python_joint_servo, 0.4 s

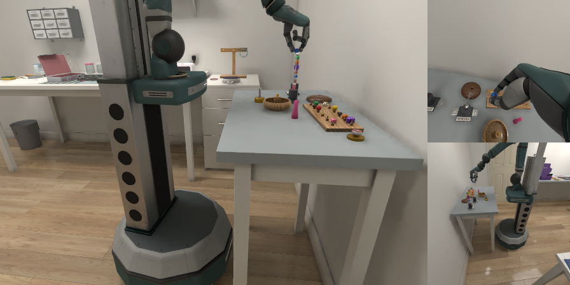R joints -7 -9 132 15 27, 492 82 994, 10 29 -95, 97 -25 2, 3, tips 16 34 124, 16 59 125, 7 44 65. Torso joints 526. Base. Camera 477 -845 1033, -27 88 -39, 96 28 -3
arm.servo_j([-0.121, -0.154, 2.311, 0.257, 0.475])
arm.gripper.move(0.003)
arm.move_thumb(0.016, 0.034, 0.124)
arm.move_index(0.016, 0.059, 0.125)
arm.move_middle(0.007, 0.044, 0.065)
torso.move(0.526)
base.move(0.000, 0.000, 0.000)

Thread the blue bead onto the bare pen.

arm.servo_j([-0.207, -0.181, 2.338, 0.256, 0.486])
arm.gripper.move(0.000)
arm.move_thumb(0.016, 0.039, 0.123)
arm.move_index(0.016, 0.055, 0.124)
arm.move_middle(0.006, 0.044, 0.066)
